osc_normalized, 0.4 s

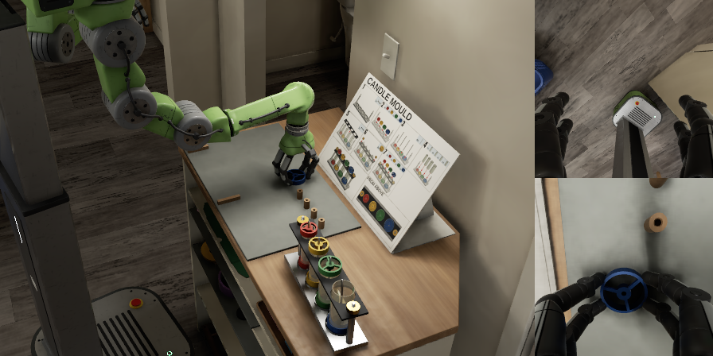R 538 -238 24, 0 0 -100, -100 8 0, 42, tips 18 -29 147, 18 29 146, -18 30 147, -18 -30 147. L 363 479 249, 0 0 -100, 61 -79 0, 126, tips 18 74 147, 18 -74 147, -18 -74 147, -18 74 147. Base. Camera -372 -1475 1200, 44 66 -61, 84 -55 0

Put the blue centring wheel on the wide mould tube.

[-0.028, -0.131, 0.284, 0.000, 0.000, 0.000, 0.58, 0.001, 0.015, -0.006, 0.000, -0.019, -0.006, 0.000, -0.019, -0.006, 0.000, 0.018, -0.006, 0.000, 0.000, 0.000, 0.000, 0.000, 0.000, -1.00, 0.000, 0.000, 0.000, 0.000, 0.000, 0.000, 0.000, 0.000, 0.000, 0.000, 0.000, 0.000, 0.000, 0.000, 0.000]
